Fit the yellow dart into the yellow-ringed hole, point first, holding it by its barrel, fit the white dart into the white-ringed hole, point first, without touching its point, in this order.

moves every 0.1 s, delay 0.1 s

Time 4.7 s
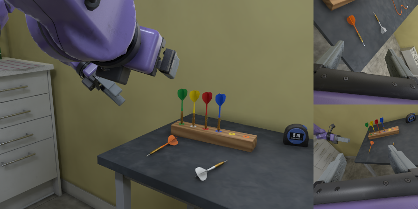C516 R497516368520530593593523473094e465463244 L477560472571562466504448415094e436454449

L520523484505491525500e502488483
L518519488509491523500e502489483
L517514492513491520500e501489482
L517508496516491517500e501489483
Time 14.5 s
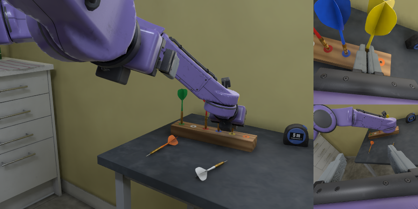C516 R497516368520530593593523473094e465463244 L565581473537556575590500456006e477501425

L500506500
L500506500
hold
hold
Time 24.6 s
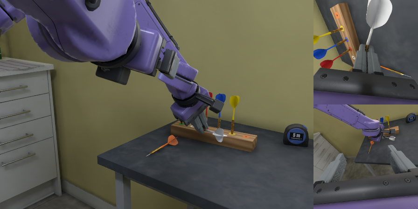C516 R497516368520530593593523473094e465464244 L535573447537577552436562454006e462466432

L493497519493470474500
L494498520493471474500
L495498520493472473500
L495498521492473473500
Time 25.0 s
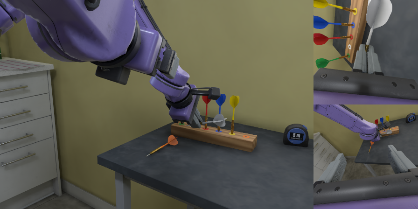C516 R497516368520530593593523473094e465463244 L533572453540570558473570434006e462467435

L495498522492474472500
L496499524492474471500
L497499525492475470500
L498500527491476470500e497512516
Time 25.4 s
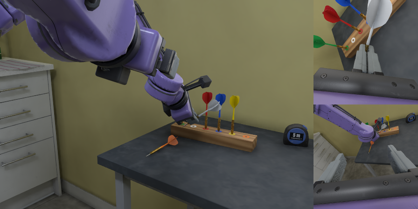C516 R497516368520530593593523473094e465463244 L531572462544561566526562426006e460471442

L499499528491478469500
L500500530491479469500
L502500532491479469500
L504501535491480469500
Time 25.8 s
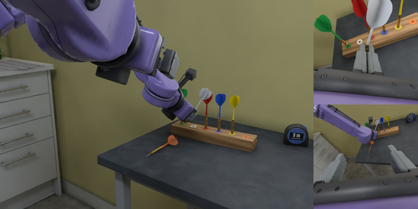C516 R497516368520530593593523473094e465463244 L531572471546553571560540431006e459474447

L506502536491482470500
L507503535493486475500
L509502532494490480500
L508502525497494488500
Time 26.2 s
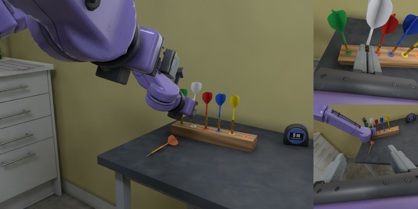C516 R497516368520530593593523473094e465463244 L533573484547544576582509444006e457481454

L506502516498497493500
L503501507
L501500503
hold
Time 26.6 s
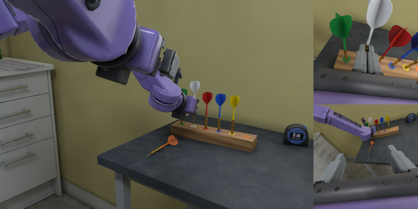C516 R497516368520530593593523473094e465463244 L535573489548542577585500447006e456486456

hold
L500500500
hold
L500501499
L500503499
L500504499
L500504500
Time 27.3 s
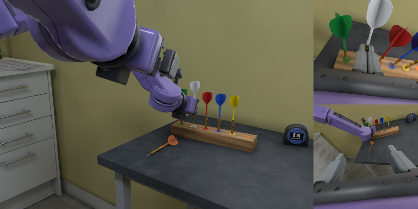C516 R497516368520530593593523473094e465463244 L536574489548542577585500447006e456486456

L500505500
L500505500
L500506500
L500505500
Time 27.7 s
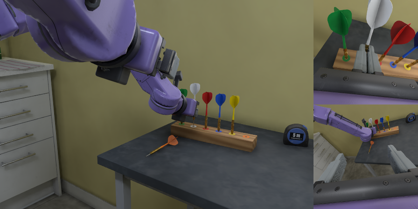C516 R497516368520530593593523473094e465463244 L536576489548542577585500447006e457487456

L500506500
L499506500
L500506500
L500506500
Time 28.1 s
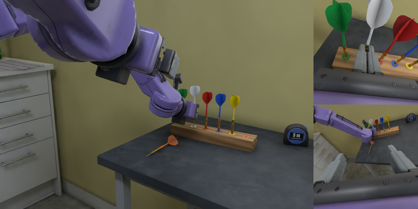C516 R497516368520530593593523473094e465463244 L535578490548542577585500447006e457489456

L500506500
L500506500
L500506500
L500506499
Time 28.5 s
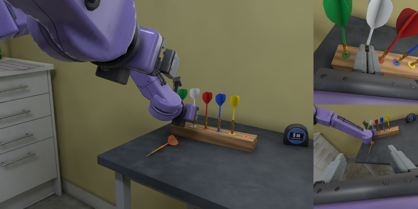C516 R497516368520530593593523473094e465463244 L535580490548542577585500447006e458490456

L500506499
L500506500
hold
L500500500
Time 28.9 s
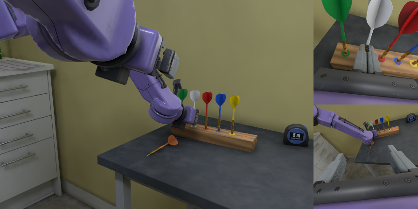C516 R497516368520530593593523473094e465463244 L536581489548542577585500447006e459492455

hold
hold
hold
hold
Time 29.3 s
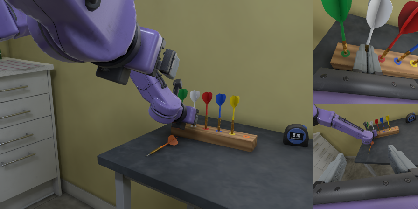C516 R497516368520530593593523473094e465463244 L536581489548542577585500447006e459491455

hold
L500500500500500500516
hold
hold
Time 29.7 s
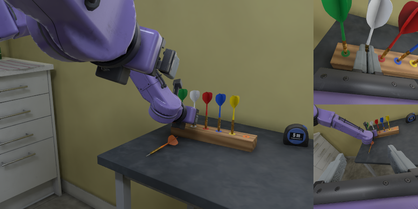C516 R497516368520530593593523473094e465463244 L536581489548542577585500447015e459491455

hold
L499499499
L497498496
L494496492
L491491486
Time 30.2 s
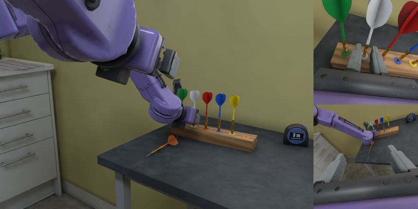C516 R497516368520530593593523473094e465463244 L535581489548542577585500447022e459490455

L488483480
L484474473
L481468469
L479466467
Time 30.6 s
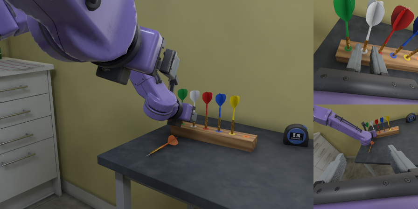C516 R497516368520530593593523473094e465463244 L531576483548542577585500447022e457485455

L479469467
L481476471
L485483477
L491488486
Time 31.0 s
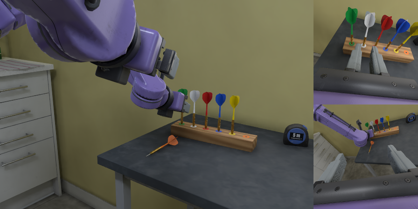C516 R497516368520530593593523473094e466463244 L524565471549542577585500447022e453475454

L496491493
L499494498
hold
hold
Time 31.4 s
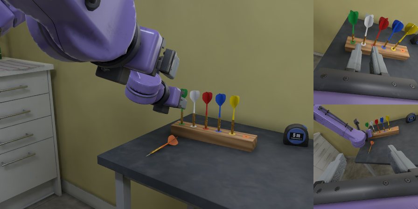C516 R497516368520530593593523473094e465463244 L522561467548542577585500447022e452472453

hold
hold
hold
hold
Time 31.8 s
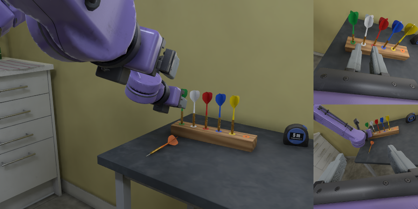C516 R497516368520530593593523473094e465463244 L522561467548542577585500447022e452472453

hold
hold
hold
hold
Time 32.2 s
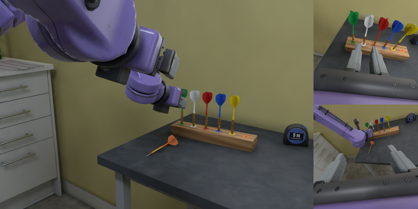C516 R497516368520530593593523473094e465463244 L522561467548542577585500447022e452472453

done
